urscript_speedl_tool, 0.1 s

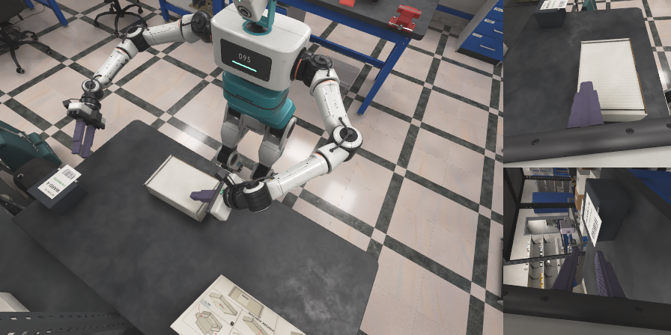R -570 734 489, 3 27 -96, 17 95 27, 30. L -139 710 319, -72 64 28, 36 0 93, 0. Base. Camera 847, 5 85 52, 100 -6 0

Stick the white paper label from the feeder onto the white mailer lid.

speedl(in_tool([0.032, 0.058, 0.101, 0.81, 0.53, -0.44]), a=5) # right
rq_move(196) # right
speedl(in_tool([0.000, 0.000, 0.000, 0.00, 0.00, 0.00]), a=5) # left
rq_move(255) # left
set_base([0.000, 0.000, 0.00])
